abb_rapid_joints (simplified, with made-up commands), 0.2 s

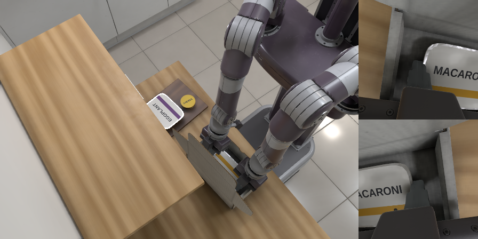R joints -28 41 37 88 28 -7 -2, 452 7 34, 32 11 -94, 5 -99 -10, 0. L joints -3 42 33 104 -9 -18 17, 446 155 31, 33 -7 -94, 6 -99 10, 0. Torso joints 780. Base. Camera 748 309 1194, -23 -37 -90, -79 61 -5
T_ROB_R: MoveAbsJ [-28.3,41.4,36.9,88.5,28.1,-7.2,-2.1], v10, fine, tool0;
T_ROB_R: g_MoveTo 0.0;
T_ROB_L: MoveAbsJ [-3.4,41.7,32.6,104.0,-9.3,-18.2,16.9], v10, fine, tool0;
T_ROB_L: g_MoveTo 0.0;
Set_torso [779.6];
Set_base [0.0,0.0,0.0];

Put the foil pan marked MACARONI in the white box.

T_ROB_R: MoveAbsJ [-27.3,39.5,40.2,86.5,24.5,-6.2,0.2], v80, fine, tool0;
T_ROB_L: MoveAbsJ [-2.3,41.3,32.6,104.4,-11.2,-18.6,17.9], v30, fine, tool0;
Set_base [0.1,0.0,0.0];
